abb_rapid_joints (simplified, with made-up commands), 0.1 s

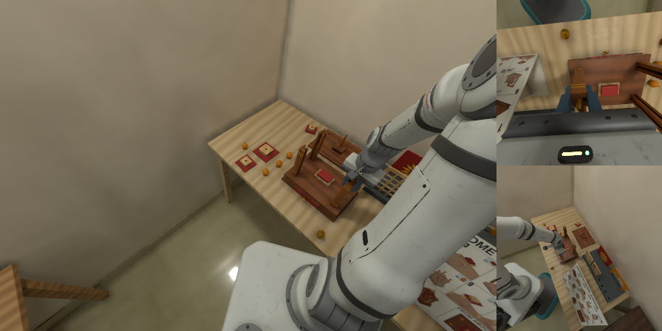R joints 13 17 132 0 32 20, 428 -86 220, 0 0 -100, 54 84 0, 26. Torso joints 537. Base. Camera -5 169 819, 57 15 -81, 26 -97 0
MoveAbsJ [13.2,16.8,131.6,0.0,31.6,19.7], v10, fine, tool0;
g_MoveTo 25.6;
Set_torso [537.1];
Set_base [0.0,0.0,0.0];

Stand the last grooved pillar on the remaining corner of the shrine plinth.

MoveAbsJ [13.2,16.9,131.6,0.0,31.6,19.6], v10, fine, tool0;
g_MoveTo 36.3;
Set_base [-0.1,0.0,0.0];
